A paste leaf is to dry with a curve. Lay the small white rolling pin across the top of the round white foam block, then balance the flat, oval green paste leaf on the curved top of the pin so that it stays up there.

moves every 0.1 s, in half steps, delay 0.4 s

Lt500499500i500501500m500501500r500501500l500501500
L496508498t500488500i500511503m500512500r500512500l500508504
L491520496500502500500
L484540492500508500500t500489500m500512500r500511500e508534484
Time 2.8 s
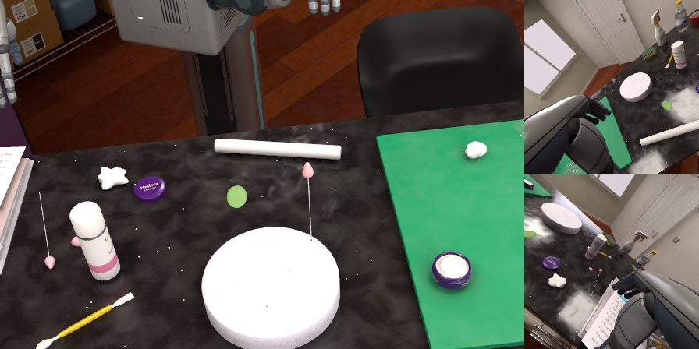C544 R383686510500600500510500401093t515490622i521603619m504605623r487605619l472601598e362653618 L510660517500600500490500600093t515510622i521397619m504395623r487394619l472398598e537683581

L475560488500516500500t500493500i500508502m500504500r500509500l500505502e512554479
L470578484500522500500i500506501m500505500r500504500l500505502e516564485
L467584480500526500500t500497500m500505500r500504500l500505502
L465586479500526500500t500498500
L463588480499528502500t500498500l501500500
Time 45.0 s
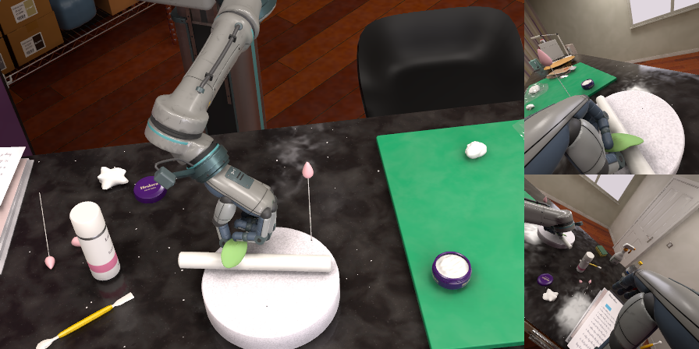C544 R383656510500600500510500401093t515490622i521603619m504605623r487605619l472601598e363623618 L481720434495594466402503521000t517467604i519471588m506471574r491469579l482468571e481675541

hold
Li500499498
hold
hold
Li500499497
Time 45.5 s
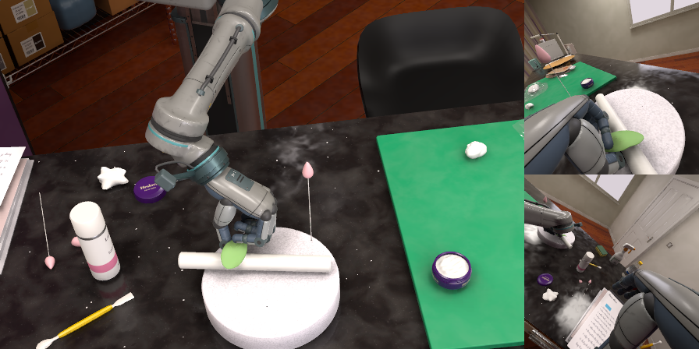C544 R383656510500600500510500401093t515490622i521603619m504605623r487605619l472601598e363623618 L480721434495594466402503521000t517467604i519471588m506471574r491469579l482468571e481675541

hold
Li500500497
Li500500496
hold
Li500500496
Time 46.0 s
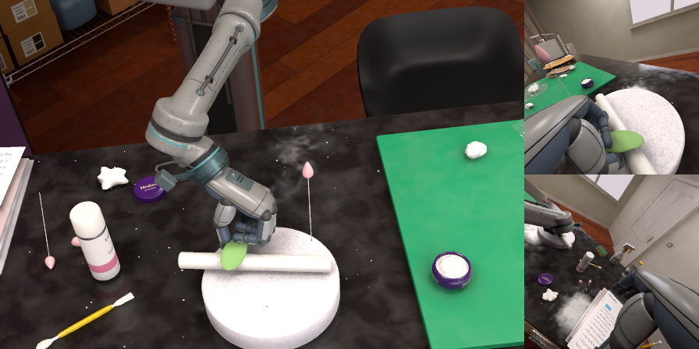C544 R383656510500600500510500401093t515490622i521603619m504605623r487605619l472601598e363623618 L480721434495594466402503521000t517467604i519470585m506471574r491469579l482468571e481676541

Li500499496
hold
Li500499496
Li500499496
hold
L501502503
L502504505
L502504505
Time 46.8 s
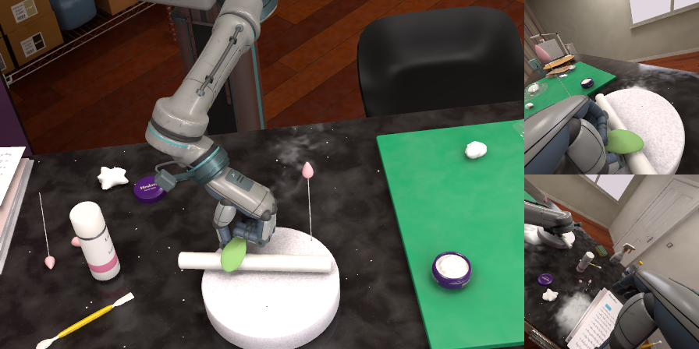C544 R383656510500600500510500401093t515490622i521603619m504605623r487605619l472601598e363623618 L480721434495594466402503521000t517467604i519469576m506471574r491469579l482468571e481676541

L501504503
L499506502
L499508502
L500508500
L500506500
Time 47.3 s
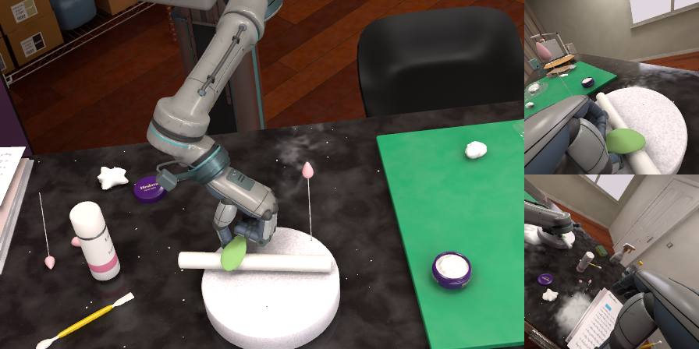C544 R383656510500600500510500401093t515490622i521603619m504605623r487605619l472601598e363623618 L481722435495594466402503521000t517467604i519468574m506471574r491469579l482468570e484675541

hold
hold
L500500500
hold
hold
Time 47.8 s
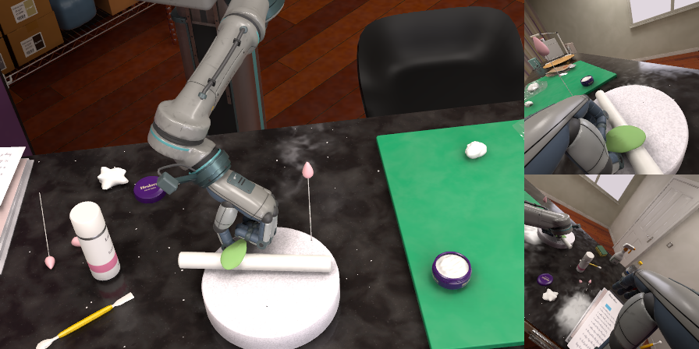C544 R383656510500600500510500401093t515490622i521603619m504605623r487605619l472601598e363623618 L481723436495594466402503521000t517467604i519468574m506471574r491469579l482468570e484675541

L499502502
L501504503
L501504503
L501504503
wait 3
L499500497
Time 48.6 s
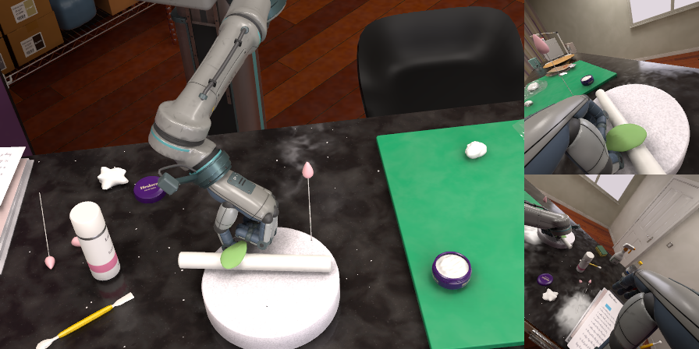C544 R383656510500600500510500401093t515490622i521603619m504605623r487605619l472601598e363623618 L481724436495594466402503521000t517467604i519468574m506471574r491469579l482468570e485675541

L500498496
hold
L499498497
L499498497
L500498496
L500498496
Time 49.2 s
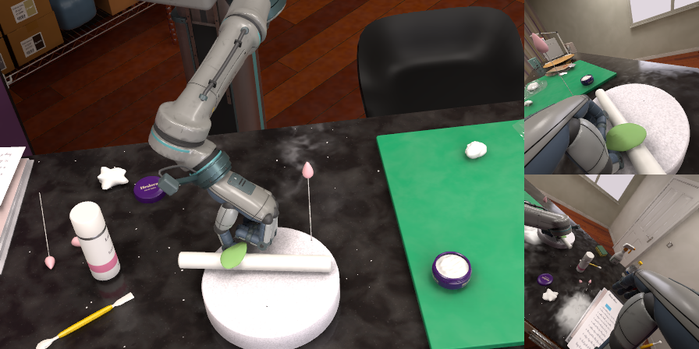C544 R383656510500600500510500401093t515490622i521603619m504605623r487605619l472601598e363623618 L481724436495594466402503521000t517467604i519468574m506471574r491469579l482468570e484676541

L499498497
hold
L501498498
L499498497
hold
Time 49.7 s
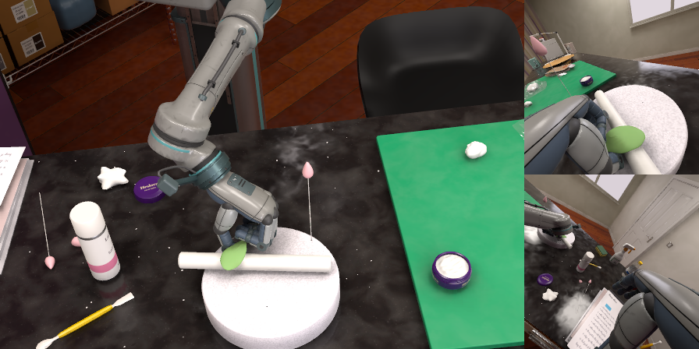C544 R383656510500600500510500401093t515490622i521603619m504605623r487605619l472601598e363623618 L480723435495594466402503521000t517467604i519468574m506471574r491469579l482468570e482676541

L500498500
hold
hold
hold
hold
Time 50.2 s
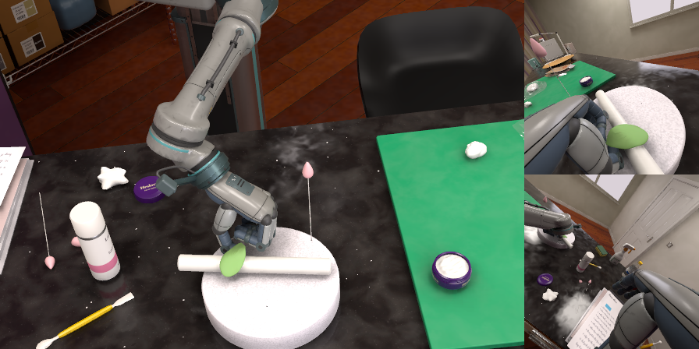C544 R383656510500600500510500401093t515490622i521603619m504605623r487605619l472601598e363623618 L480723434495594466402503521000t517467604i519468574m506471574r491469579l482468570e481676541

hold
hold
hold
L494488499498502499500t500499500i503489518m501493513
L487478499497508496500t500511501i500465530
